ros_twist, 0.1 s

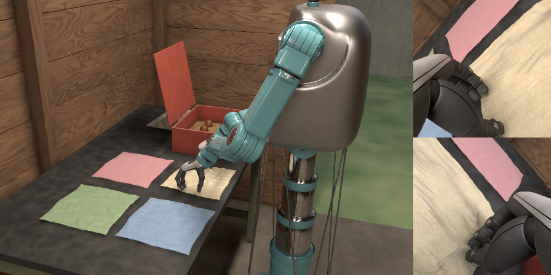R 387 -112 817, 0 0 -100, 100 7 0, 0, tips 15 32 124, 21 45 124, 3 47 125. L 387 92 823, 1 0 -100, -99 11 -1, 46, tips 16 -18 125, 22 -79 126, 4 -78 126. Base. Camera -47 1406 1618, 25 -88 -39, -96 -28 1

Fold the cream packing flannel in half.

right_twist: {linear: {x: 0.000, y: 0.000, z: 0.000}, angular: {x: 0.00, y: 0.00, z: 0.00}}
right_gripper: {position: 0.000}
right_thumb: {thumb_x: 0.000, thumb_y: 0.000, thumb_z: 0.000}
right_index: {index_x: 0.000, index_y: 0.000, index_z: 0.000}
right_middle: {middle_x: 0.000, middle_y: 0.000, middle_z: 0.000}
left_twist: {linear: {x: -0.016, y: -0.004, z: 0.001}, angular: {x: -0.03, y: -0.04, z: 0.00}}
left_gripper: {position: 0.058}
left_thumb: {thumb_x: 0.000, thumb_y: 0.000, thumb_z: 0.000}
left_index: {index_x: 0.000, index_y: 0.000, index_z: 0.000}
left_middle: {middle_x: 0.000, middle_y: 0.000, middle_z: 0.000}
cmd_vel: {linear: {x: 0.000, y: 0.000}, angular: {z: 0.00}}
